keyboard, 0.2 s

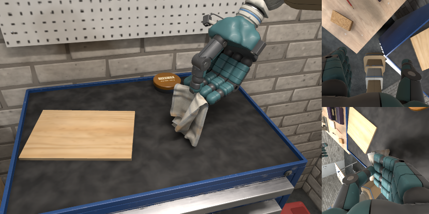R 112 356 557, -53 76 -37, 63 65 44, 0, tips 0 -13 181, 43 6 184, 14 6 184, -14 6 184, -43 6 184. L -354 323 235, 0 100 0, 50 0 87, 156, tips 0 97 180, 43 -93 183, 14 -93 183, -14 -93 183, -43 -93 183. Camera 1456, 2 61 79, 100 -4 0

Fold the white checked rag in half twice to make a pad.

R> d30 f19 w21 i2 l3 L> d1
